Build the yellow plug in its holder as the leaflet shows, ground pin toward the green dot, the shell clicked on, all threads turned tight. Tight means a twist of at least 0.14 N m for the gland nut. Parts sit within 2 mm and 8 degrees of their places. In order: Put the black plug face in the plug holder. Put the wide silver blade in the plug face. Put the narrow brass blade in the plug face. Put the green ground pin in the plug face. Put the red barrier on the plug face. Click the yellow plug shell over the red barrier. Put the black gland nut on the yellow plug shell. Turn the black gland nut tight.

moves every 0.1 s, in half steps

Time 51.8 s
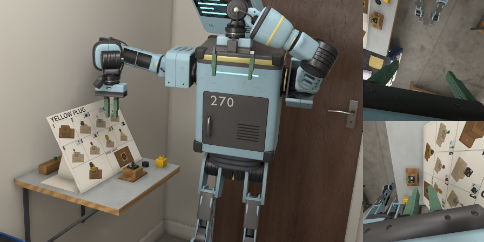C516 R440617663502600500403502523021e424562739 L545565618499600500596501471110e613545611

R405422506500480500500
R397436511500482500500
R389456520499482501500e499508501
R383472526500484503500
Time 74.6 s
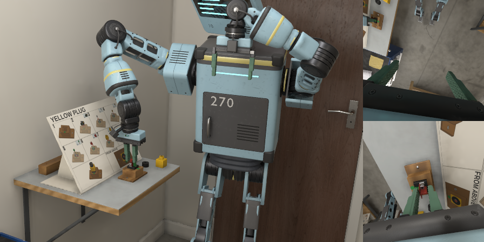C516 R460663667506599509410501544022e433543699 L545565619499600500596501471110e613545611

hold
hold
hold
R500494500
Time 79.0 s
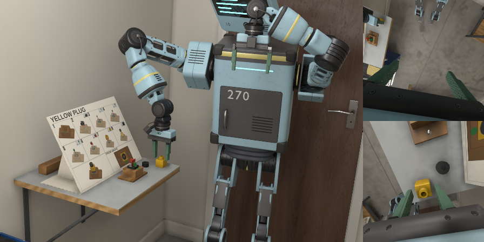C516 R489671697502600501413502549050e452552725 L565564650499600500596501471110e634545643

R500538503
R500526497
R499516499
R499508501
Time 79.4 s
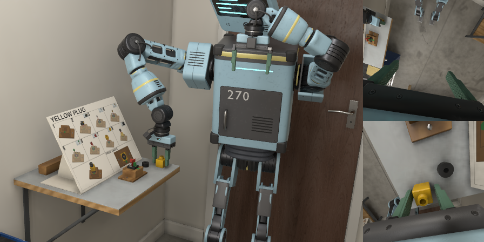C516 R489676697502600501413502549050e451557723 L565565650499600500596501471110e634545643

hold
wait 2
R500500500500500500476
hold
hold
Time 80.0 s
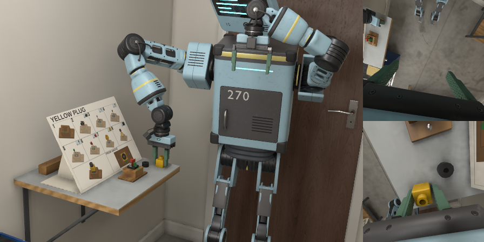C516 R489676697502600500413502549036e451557723 L565565650499600500596501471110e634545643

hold
hold
hold
R500494500
R503482500
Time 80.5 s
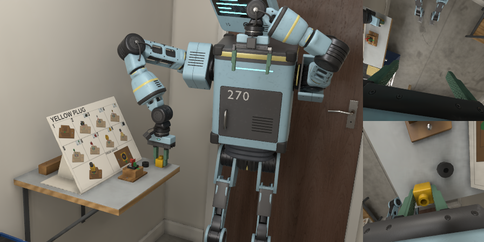C516 R489676697502600500413502549035e451557723 L565565650499600500596501471110e634545643

R500466497500496500500
R493448493500488500500
R484440485500474500500e505456532
R474444472500454500500e505464530
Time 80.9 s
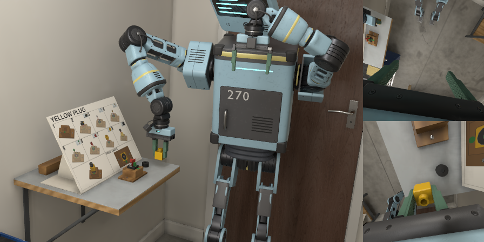C516 R488667696502600500410502543035e452549728 L565565650499600500596501471110e634545643

R468450464501440499500e506468523
R464456457500432500500e502480521
R460466452500428500500e493502518
R456478454500424500500
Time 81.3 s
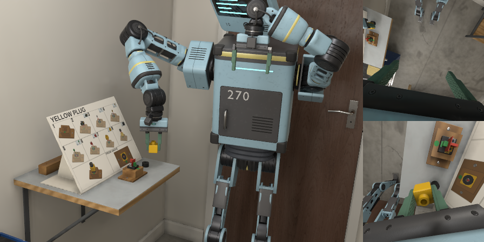C516 R479656686502600501400502493035e452545733 L565565650499600500596501471110e634545643

R453484451499418499500
R451486447497414500500
R451492447499412501500
R453498446499412501500
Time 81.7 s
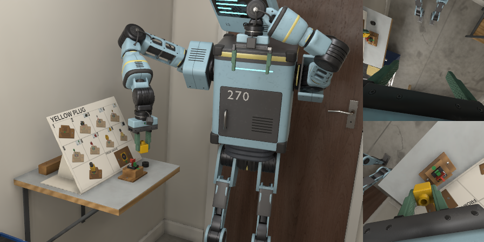C516 R469654675502600501423502436035e450549732 L565565650499600500596501471110e634545643

R458506454499426499500
R468512466499446499500
R483508483499470501500
hold
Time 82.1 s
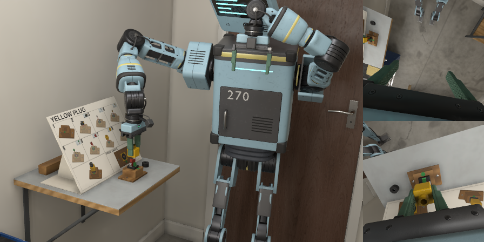C516 R462655667502600501455502411035e450554728 L565565650499600500596501471110e634545643

hold
hold
R501510496
R501520493
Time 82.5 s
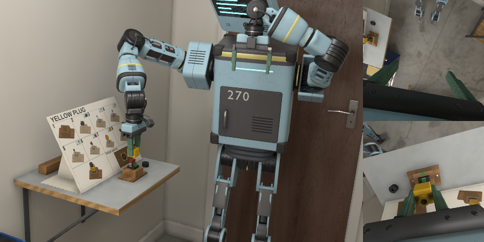C516 R462655667502600500456501410035e450554728 L565565650499600500596501471110e634545643

R501524496
R501524499
R500526500
R499526501
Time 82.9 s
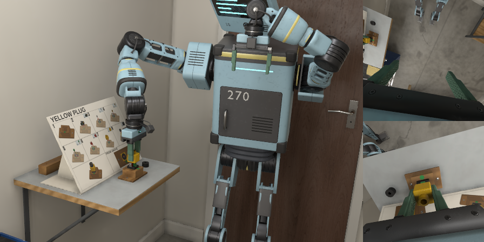C516 R463662666502600501456501410035e450556725 L565565650499600500596501471110e634545643

R500522500
R500516500
R500512500
R500514500
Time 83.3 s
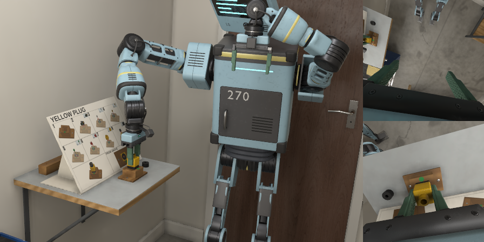C516 R463665666502600500455501410035e451558723 L565565650499600500596501471110e634545643

R500518500
R500522500500500500500
hold
hold
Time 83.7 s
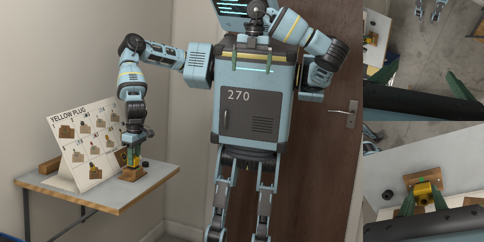C516 R463665667501600500455501411035e451558722 L565565650499600500596501471110e634545643

R500512500
R500502500
hold
hold
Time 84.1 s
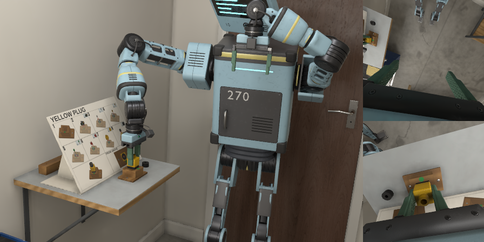C516 R463665666501600501455501411035e451558723 L565565649499600501596501471110e634545642

hold
hold
R500500500501500499511
hold
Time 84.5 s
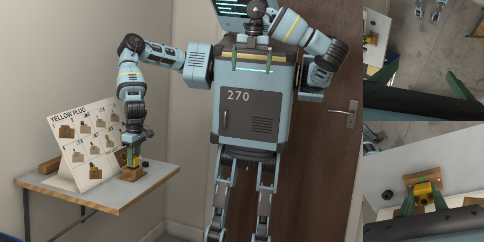C516 R463665666501600500455501411035e451558723 L565565650499600500596501471110e634545643

R500502500500500500500
hold
R501498501
R501484501
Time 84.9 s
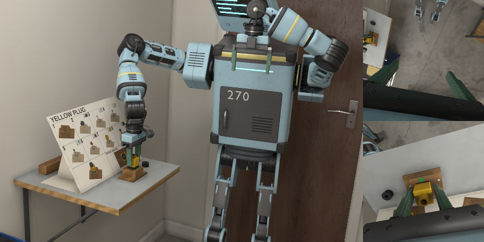C516 R463665666501600501455501411046e451558723 L565565650499600500596501471110e634545643

R500468500
R500452500
R501444504500498500500
R509446523500482500500
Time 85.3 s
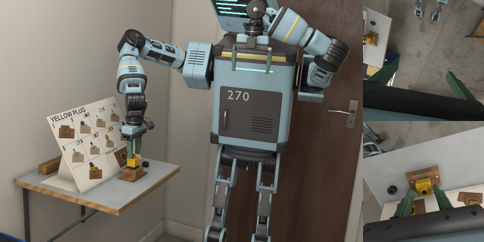C516 R463656667501600500456501410046e451553727 L565565650499600500596501471110e634545643

R516456544501462499500e485490558
R525478569501442499500
R531504586500426500500
R534534591500422500500
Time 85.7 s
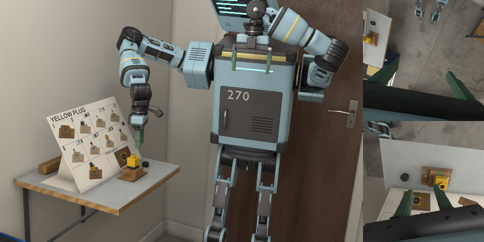C516 R467650680501600500495500400046e447553742 L565565650499600500596501471110e634545643

R531556583500428500500
R524570562501446501500
R513574538503466500500
R506562520503482500500
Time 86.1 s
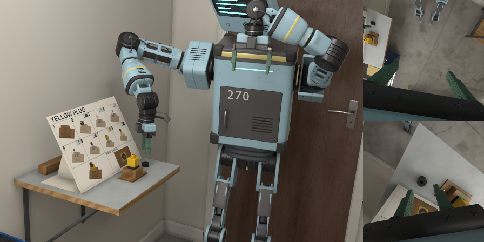C516 R472662694500600501534500406046e444559747 L565565650499600500596501471110e634545643

R502544507
R500522500
R500508500
hold
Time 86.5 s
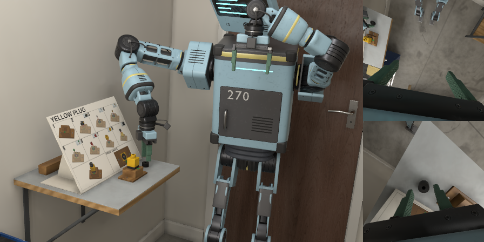C516 R473670695501600501539501408046e444561743 L565565650499600500596501471110e634545643

hold
R500510500
R499520499
R497526500
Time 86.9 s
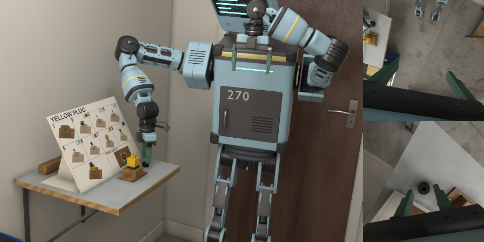C516 R473673695501600501538501408046e444562742 L565565650499600500596501471110e634545643

R499528499
R500524500
R500518500
hold
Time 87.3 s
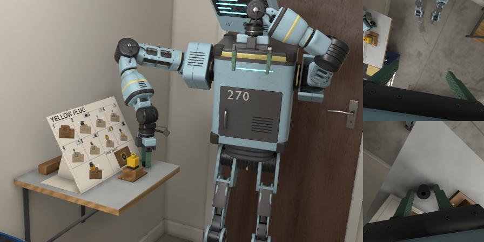C516 R473677695501600502538501408046e444564738 L565565650499600500596501471110e634545643

hold
hold
R500500500499500501475
hold
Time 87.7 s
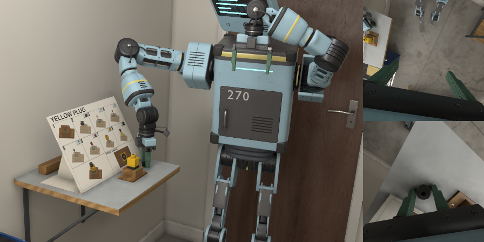C516 R473677695500600501538501408031e444564738 L565565650499600500596501471110e634545643

hold
hold
R500494500
R500482500
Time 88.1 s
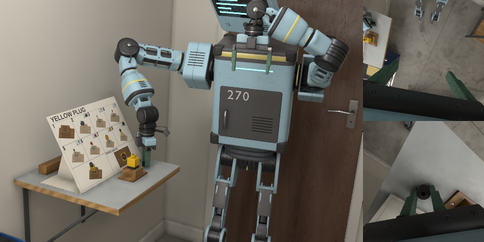C516 R473677695500600501538501408029e444564739 L565565650499600500596501471110e634545643

R500466500500498497500
R500450497501494499500
R494432483500480500500e502472530
R485414463500458500500e506464523
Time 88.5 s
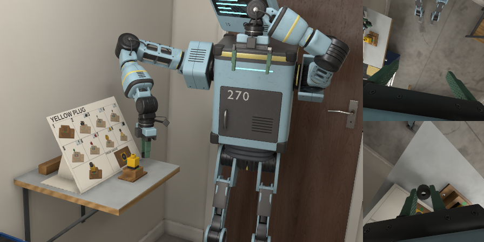C516 R472666693501600500545500411029e444560745 L565565650499600500596501471110e634545643

R479416444501436499500e510464498
R474434427501420499500
R471458421501412499500
R468474418500410500500
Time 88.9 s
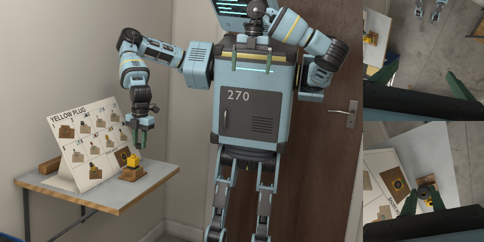C516 R466651677501600501589500455029e447553740 L565565650499600500596501471110e634545643

R474490430499420501500
R481506448497440500500
R487510468499462499500
R494506486500484500500
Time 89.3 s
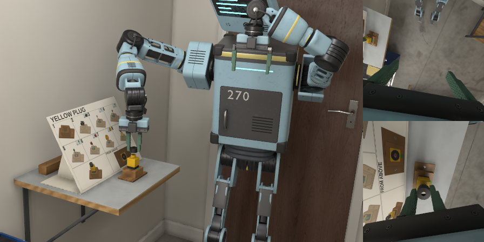C516 R462652667501600501600499492029e449555731 L565565650499600500596501471110e634545643

hold
hold
hold
R499508501
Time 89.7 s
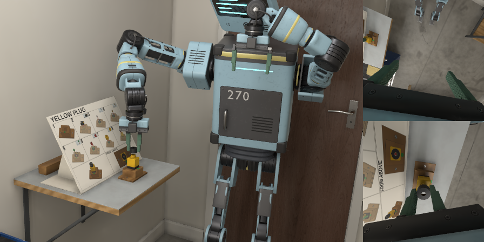C516 R462652667501600501600499492029e449555730 L565565650499600500596501471110e634545643

R497514500
R499516499
R500512500
R501508501
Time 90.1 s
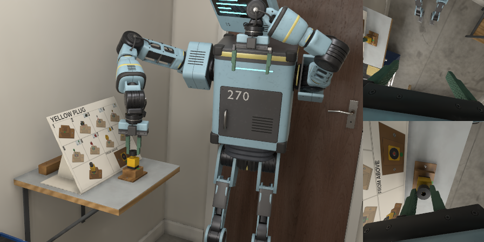C516 R462655667501600501600499492029e449556729 L565565650499600500596501471110e634545643

R501506501500506500500
R500504500500544500500
R500504500500586500500
R500504500500606500500
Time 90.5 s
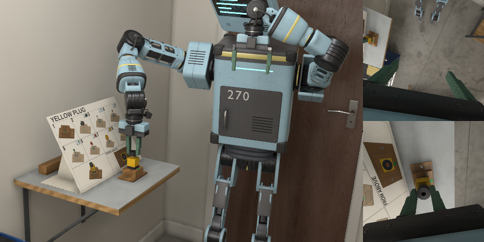C516 R462656667501600501588500452029e450555728 L565565650499600500596501471110e634545643

R500504500500610500500
R500502500500610500500
R499502499500610500500e507490490
R499502499500610500500
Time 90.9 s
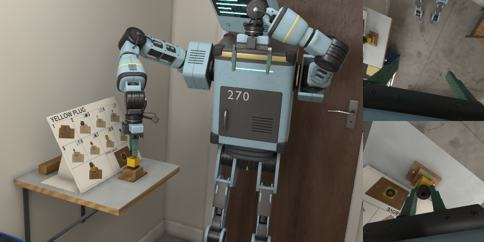C516 R462656667501600501525500403029e451552726 L565565650499600501596501471110e634545643

R500502500500608500500
R500502500500608500500
R499502501501608501500
R499502501501608501500
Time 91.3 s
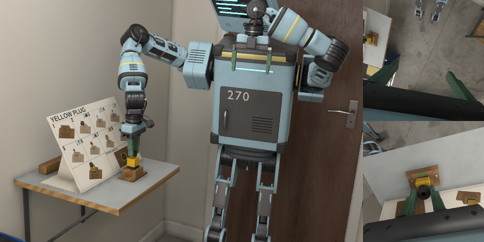C516 R462656667501600501457501410029e454548723 L565565650499600500596501471110e634545643

R499502501500610500500
R499502501500610500500
R500502500501608501500
R500502500501606501500e521484478
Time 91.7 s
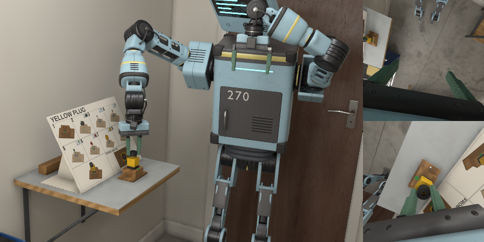C516 R462656667501600501402501479029e459543719 L565565650499600500596501471110e634545643

R499502501501604501500e510494490
R499502501500604500500e503498497
R499502501500602500500e499504499
R500502500501602501500e501498499
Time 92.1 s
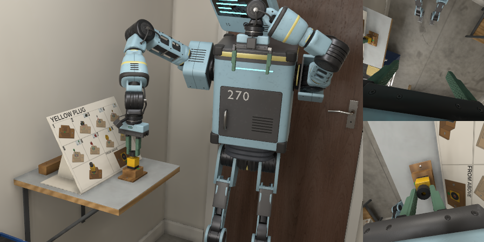C516 R462656667501600500411501545029e460542718 L565565650499600500596501471110e634545643

R500502500501604501500e500500500
R500502500500604500500e499502501
R500502500500602500500e500500500
R500502500500602500500e503498497
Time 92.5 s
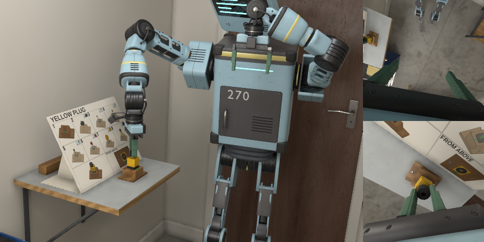C516 R462656667501600500476500597029e460542718 L565565650499600500596501471110e634545643

R501502501500604500500e501498499
R500502500500604500500e497502503
R500502500500604500500e501502496
R500502500500604500500e504498496
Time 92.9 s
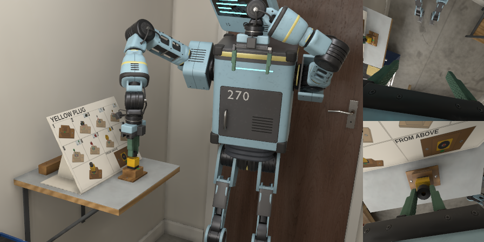C516 R462656667501600500551500586029e460542718 L565565650499600500596501471110e634545643

R501502499500606500500
R501502499500588500500
R501500499500546500500
hold
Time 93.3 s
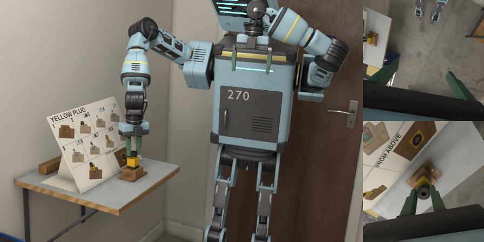C516 R462656667500600500586500551029e464540715 L565565650499600500596501471110e634545643

hold
hold
R500500500500500500510
R500500500500500500509
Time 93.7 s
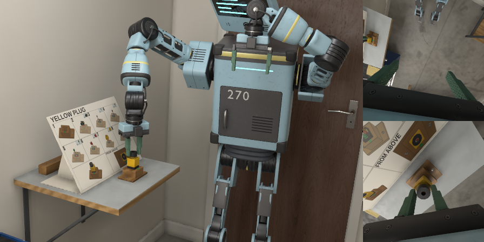C516 R462656667500600500586500551039e464539714 L565565650499600500596501471110e634545643

hold
hold
R500502500501480499500e478518517
R501502501501438499500e447544546
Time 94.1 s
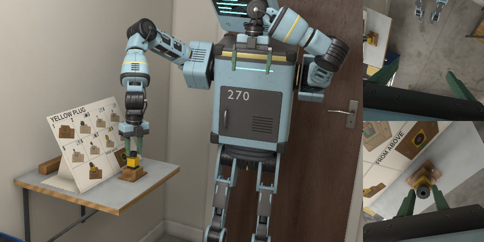C516 R462656667501600501579499561038e462541716 L565565650499600500596501471110e634545643

R499502501500408500500e441556555
R497500500500398500500
R499498499500396500500
R503504500500394500500
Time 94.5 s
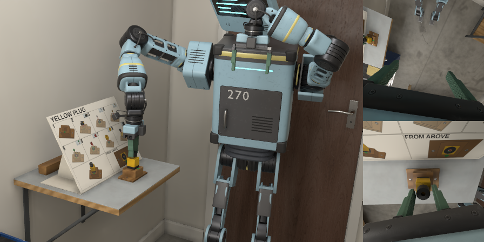C516 R462657667500600501515499599038e453549724 L565565650499600500596501471110e634545643

R501502499499394499500e483522517
R500500500500394500500
R499502501500396500500
R501498499499396499500
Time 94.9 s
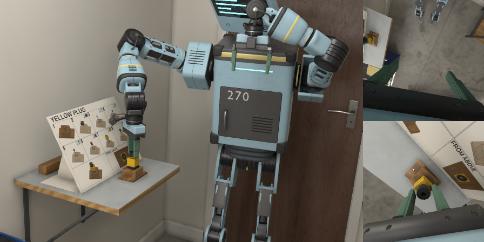C516 R462657667501600500440500580038e451553727 L565565650499600500596501471110e634545642

R501500501501396499500
R500500500500394500500
R500502500500394500500
R500502500500396500500
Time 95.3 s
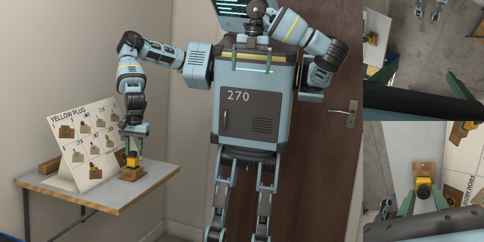C516 R462657667500600501401500515038e449556728 L565565650499600500596501471110e634545643

R500500500500396500500
R500500500501394499500
R500500500501394499500
R500500500499396499500e493516510
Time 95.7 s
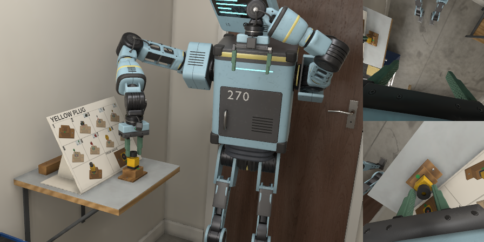C516 R462657667501600501420501440038e448558729 L565565650499600500596501471110e634545643

R500500500499396499500
R500500500500394500500
R500502500500394500500
R500500500501396499500
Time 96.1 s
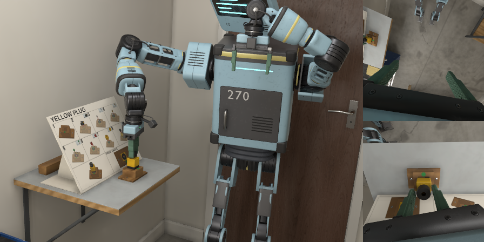C516 R462657667501600500485500401038e447560731 L565565650499600500596501471110e634545643

R500500500501396499500e496512504 L500500500
R500500500500394500500
R500500500499414499500
R500500500500456500500
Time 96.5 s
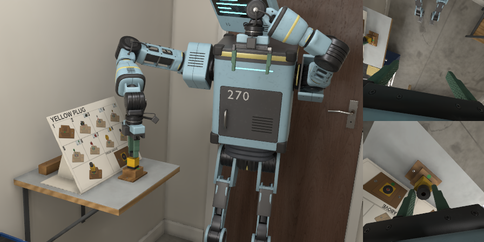C516 R462656667501600500550500413038e447561732 L565565650499600500596501471110e634545643

R500500500500488500500
hold
R500500500
R500500500500500500483
hold
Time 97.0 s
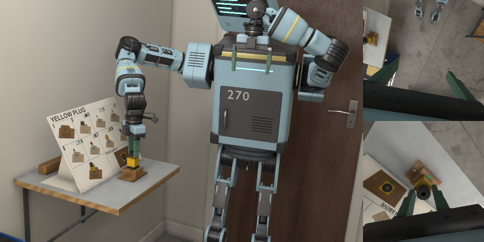C516 R462656667501600500552500414038e447561732 L565565650499600500596501471110e634545643

hold
hold
R500500500500520500500
R500500500500562500500
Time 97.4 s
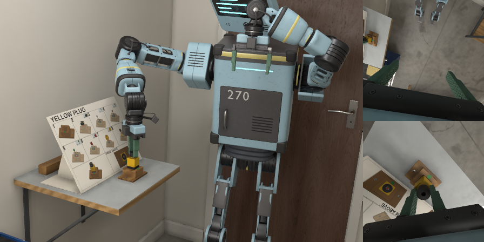C516 R462657667501600500547500412029e447561732 L565565650499600500596501471110e634545643

R500500500500592500500e501498499
R500500500501602501500
R500500500501604501490
R499500501500606500500
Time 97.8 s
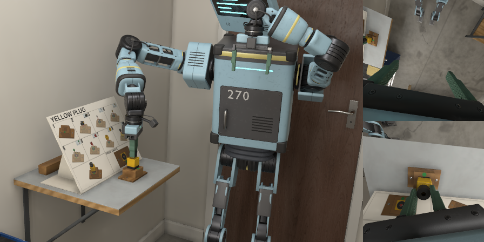C516 R462657667501600501486501401029e448560730 L565565650499600500596501471110e634545643

R499500501500606500500e501496499
R500500503501604501500
R501500501501604501500
R501500501501604501500
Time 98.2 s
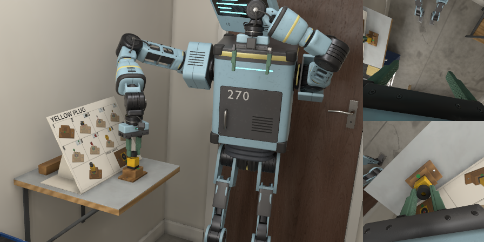C516 R462657667501600500415501448029e448558730 L565565650499600500596501471110e634545643

R500500500501604501500e504492493
R500500500500606500500
R501500501500606500500
R501500501500604500500
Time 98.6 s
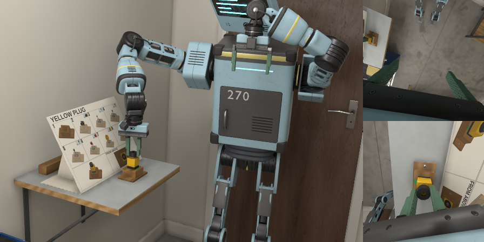C516 R462657667501600500403501523029e449556728 L565565650499600500596501471110e634545643

R501500501500604500500
R500500500501604501500e507490490
R500500500503604500500
R500500500500604500500
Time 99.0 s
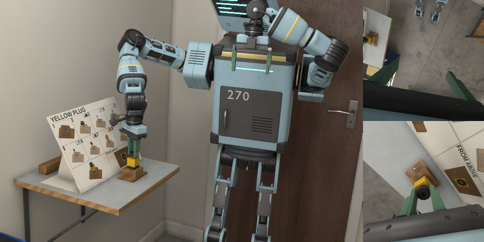C516 R462657667500600501439500579029e451553726 L565565650499600500596501471110e634545643

R501500501500604500500
R501500501500606500500
R500500500500606500500
R500500500500604500500e513484487
